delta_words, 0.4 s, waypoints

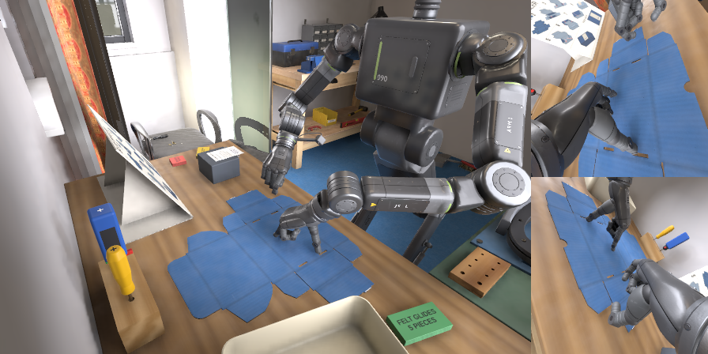R 36 511 774, -17 98 -11, -28 -15 -95, 29, tips 16 16 107, 16 78 107, 6 44 74, -10 40 66, -21 39 60. L 81 541 582, -1 100 -1, 87 0 -49, 74, tips 15 14 123, 15 -107 123, 6 -43 75, -10 -40 66, -21 -39 59. Base. Camera 553, 0 51 86, 100 0 0

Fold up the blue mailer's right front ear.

R right 1 down 18 away 2 ccw 16 tipright 4t500500500i500500500m500500499r500500500l500500500 L right 4 down 12 away 3 tipaway 1 close 15t505490503i503498499m500500500r500500500l500500500 B500500500
